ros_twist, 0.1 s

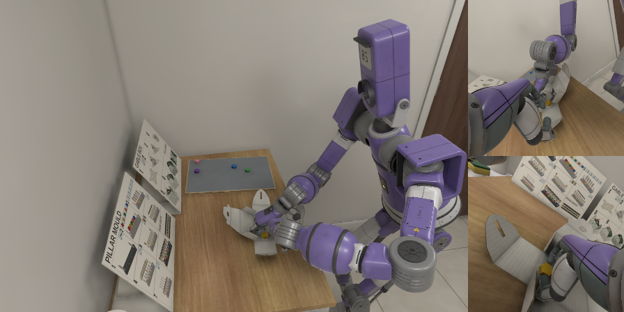R 479 -6 1, 0 1 -100, 99 -14 0, 17, tips 17 25 106, 17 69 108, 6 44 68, -10 41 61. L 457 140 117, -1 -14 -99, 4 99 -14, 10, tips 18 -29 106, 18 -65 108, 6 -43 74, -10 -40 66. Base. Camera 690 869 948, -10 -84 -54, -99 13 -3

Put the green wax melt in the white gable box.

right_twist: {linear: {x: 0.000, y: 0.000, z: 0.000}, angular: {x: 0.00, y: 0.00, z: 0.00}}
right_gripper: {position: 0.017}
right_thumb: {thumb_x: 0.000, thumb_y: 0.000, thumb_z: 0.000}
right_index: {index_x: 0.000, index_y: 0.000, index_z: 0.000}
right_middle: {middle_x: 0.000, middle_y: -0.006, middle_z: 0.010}
right_ring: {ring_x: 0.000, ring_y: 0.000, ring_z: 0.000}
left_twist: {linear: {x: 0.000, y: 0.000, z: 0.000}, angular: {x: 0.00, y: 0.00, z: 0.00}}
left_gripper: {position: 0.011}
left_thumb: {thumb_x: 0.000, thumb_y: 0.000, thumb_z: 0.000}
left_index: {index_x: 0.000, index_y: 0.000, index_z: 0.000}
left_middle: {middle_x: 0.000, middle_y: 0.000, middle_z: 0.000}
left_ring: {ring_x: 0.000, ring_y: 0.000, ring_z: 0.000}
cmd_vel: {linear: {x: 0.000, y: 0.000}, angular: {z: 0.00}}
